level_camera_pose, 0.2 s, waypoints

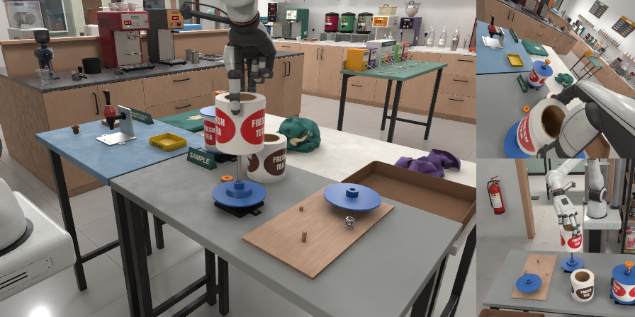R 8 205 878, 0 100 0, 20 0 98, 114, tips 22 1 177, 34 137 179, 8 136 178, -14 60 80, -31 59 72. Camera 507, 0 38 92, 100 0 0
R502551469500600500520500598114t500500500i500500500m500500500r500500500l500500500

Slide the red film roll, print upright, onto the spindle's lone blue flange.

R502562469500600500520500598099t502543498i499481502m500479499l501500501
